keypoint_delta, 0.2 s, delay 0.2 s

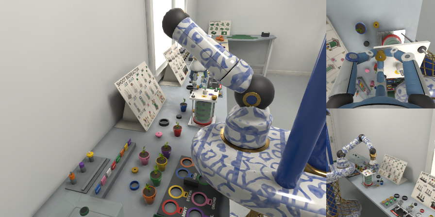R 176 403 988, -1 100 0, 57 1 -82, 21, tips 0 -18 146, 16 9 146, -16 9 146. Base. Camera 602, -1 48 88, 100 2 0

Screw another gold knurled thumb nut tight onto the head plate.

R499500499514501500492500499t500499500i500501500m500501500
